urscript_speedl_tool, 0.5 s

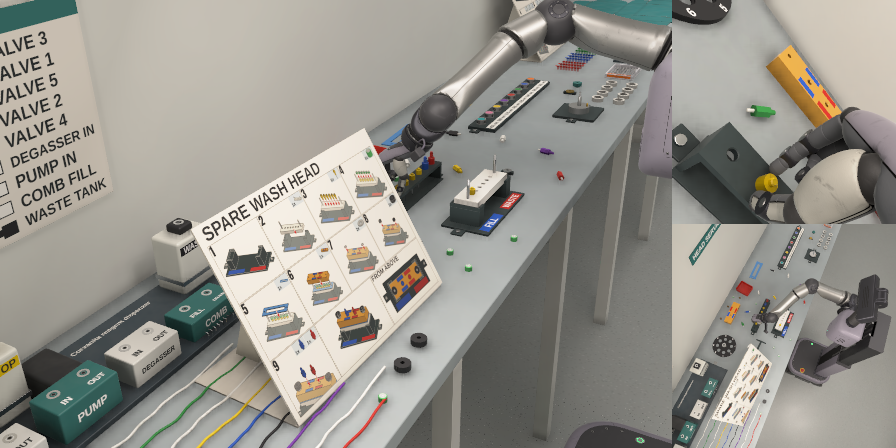R 79 656 1423, 0 100 1, -85 0 52, 8, tips 12 25 104, 13 54 106, 6 36 62, -9 34 55. Base. Camera 711, -2 45 89, 100 5 0

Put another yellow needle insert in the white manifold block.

speedl(in_tool([0.000, 0.000, 0.000, 0.00, 0.00, 0.00]), a=5)
rq_move(255)
set_thumb([0.002, 0.012, -0.004])
set_index([0.003, -0.013, -0.005])
set_middle([0.000, 0.000, -0.004])
set_ring([0.000, 0.000, -0.006])
set_base([0.000, 0.000, 0.000])
